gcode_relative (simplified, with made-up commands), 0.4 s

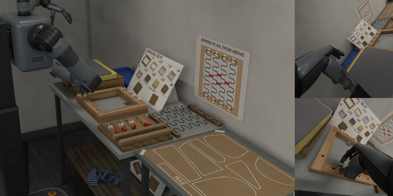R 380 75 69, 0 -1 -100, 94 -34 1, 6, tips 15 30 123, 25 61 124, 6 45 64, -13 42 57. L 431 490 392, 16 -7 -98, -86 49 -18, 96, tips 17 13 122, 29 -106 123, 6 -107 125, -18 -107 121. Base. Camera -582 -1996 960, 52 77 -38, 83 -56 1

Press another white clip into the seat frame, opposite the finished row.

T1 G91 G1 X-3.8 Y12.2 Z-0.1 A0.0 B0.0 C0.0 S0.0
